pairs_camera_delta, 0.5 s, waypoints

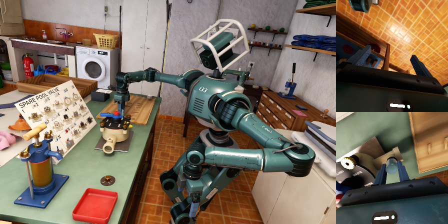R -281 -1 1219, -12 92 38, 21 -35 91, 29. L 69 330 758, -12 92 38, 27 40 -88, 110. Base. Camera 1437, 12 -92 -38

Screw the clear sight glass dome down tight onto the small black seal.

R: position x=+0 y=+0 z=+1 rotation rx=-8.2 ry=+61.9 rz=+25.8 grip=-12 | L: position x=+0 y=+0 z=+0 | base forward=+0 left=+0 turn_left=+0.0
